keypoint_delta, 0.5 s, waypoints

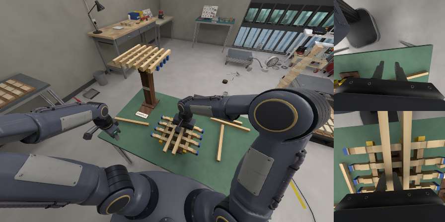R 92 583 342, 0 100 0, -92 0 40, 17. L -287 564 296, 0 100 0, -82 0 58, 30. Base. Camera 771, 0 76 65, 100 0 0

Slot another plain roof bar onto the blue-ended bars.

R500507500485500507517500494 L501500500 B500500500
